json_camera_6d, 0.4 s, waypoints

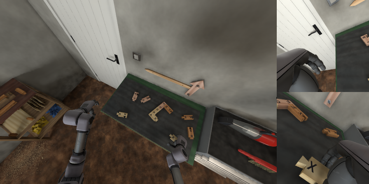R 335 426 822, 0 45 89, 67 -66 34, 40, tips 15 20 124, 23 74 125, 5 74 125, -11 40 58, -27 38 54. L -330 133 713, 0 46 89, 0 89 -46, 66, tips 15 -6 124, 24 -87 125, 5 -87 125, -11 -40 66, -27 -38 59. Base. Head 0 63. Camera 1846, 0 -45 -89
{"right": {"position": [0.335, 0.426, 0.822], "rotation": [-0.744, -0.595, 0.305, 0.669, -0.663, 0.337], "gripper": 0.040, "thumb": [0.015, 0.020, 0.124], "index": [0.023, 0.074, 0.125], "middle": [0.005, 0.074, 0.125], "ring": [-0.011, 0.040, 0.058], "little": [-0.027, 0.038, 0.054]}, "left": {"position": [-0.330, 0.133, 0.713], "rotation": [1.000, -0.003, -0.003, 0.001, 0.890, -0.456], "gripper": 0.066, "thumb": [0.015, -0.006, 0.124], "index": [0.024, -0.087, 0.125], "middle": [0.005, -0.087, 0.125], "ring": [-0.011, -0.040, 0.066], "little": [-0.027, -0.038, 0.059]}, "base": [0.000, 0.000, 0.000], "head": [-0.001, 1.099]}

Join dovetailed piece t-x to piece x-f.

{"right": {"position": [0.335, 0.421, 0.812], "rotation": [-0.743, -0.595, 0.306, 0.669, -0.663, 0.337], "gripper": 0.025, "thumb": [0.016, 0.030, 0.122], "index": [0.023, 0.068, 0.124], "middle": [0.005, 0.069, 0.123], "ring": [-0.012, 0.043, 0.056], "little": [-0.027, 0.039, 0.052]}, "left": {"position": [-0.330, 0.133, 0.713], "rotation": [1.000, -0.002, -0.002, 0.001, 0.890, -0.456], "gripper": 0.066, "thumb": [0.015, -0.006, 0.124], "index": [0.024, -0.086, 0.125], "middle": [0.005, -0.087, 0.125], "ring": [-0.011, -0.040, 0.065], "little": [-0.027, -0.038, 0.059]}, "base": [0.000, 0.000, 0.000], "head": [0.000, 1.099]}
